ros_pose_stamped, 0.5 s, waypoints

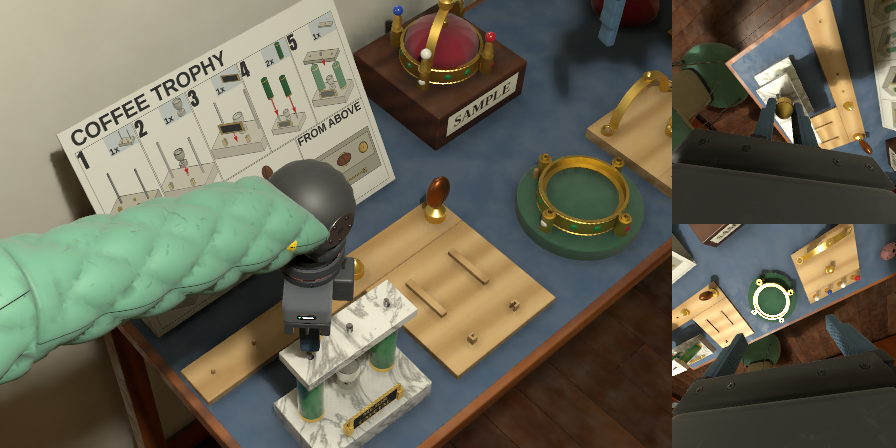R 742 -493 1097, 0 0 -100, 0 -100 0, 110. L 586 40 981, 0 0 -100, 88 -48 0, 23. Camera 17 292 1935, 56 -28 -78, -44 -90 0
right_pose: {position: {x: 0.7425, y: -0.4930, z: 1.0966}, orientation: {x: -1.000, y: 0.000, z: 0.001, w: 0.000}}
right_gripper: {position: 0.1100}
left_pose: {position: {x: 0.5858, y: 0.0398, z: 0.9808}, orientation: {x: 0.859, y: 0.512, z: 0.002, w: 0.000}}
left_gripper: {position: 0.0230}

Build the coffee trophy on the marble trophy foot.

right_pose: {position: {x: 0.7435, y: -0.4938, z: 1.0955}, orientation: {x: -1.000, y: 0.000, z: 0.001, w: 0.000}}
left_pose: {position: {x: 0.5786, y: 0.0435, z: 0.9706}, orientation: {x: 0.856, y: 0.517, z: 0.001, w: -0.002}}
left_gripper: {position: 0.0005}
